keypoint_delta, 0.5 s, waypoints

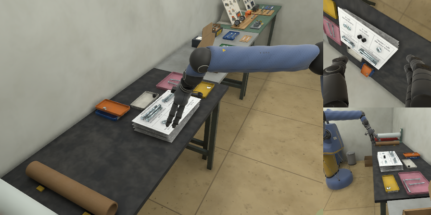R 42 676 1029, -26 84 48, -15 45 -88, 152, tips 0 -92 177, 15 91 178, -15 91 178. Base. Camera 881, -1 55 83, 100 2 0

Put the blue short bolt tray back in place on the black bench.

R408497513609600411495472413t500500500i500500500 B500500500
